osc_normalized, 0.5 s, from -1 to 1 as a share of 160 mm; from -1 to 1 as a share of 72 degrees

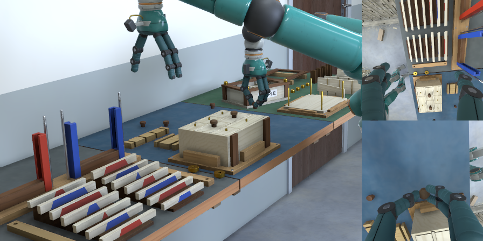R 512 -195 113, -1 0 -100, -90 44 1, 11, tips 0 -13 145, 12 14 146, -12 15 147. L 621 364 328, 0 0 -100, 91 -41 0, 126, tips 0 75 145, 12 -74 147, -12 -74 147. Base. Camera 24 1688 598, 36 -89 -27, -93 -36 -5

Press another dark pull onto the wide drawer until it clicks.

[-0.091, 0.707, 0.162, 0.005, 0.005, 0.000, 1.00, 0.000, 0.000, 0.000, 0.000, 0.000, 0.000, 0.000, 0.000, 0.000, 0.000, 0.000, 0.000, 0.000, 0.000, 0.000, -1.00, 0.000, 0.000, 0.000, 0.000, 0.000, 0.000, 0.000, 0.000, 0.000, 0.000, 0.000, 0.000]
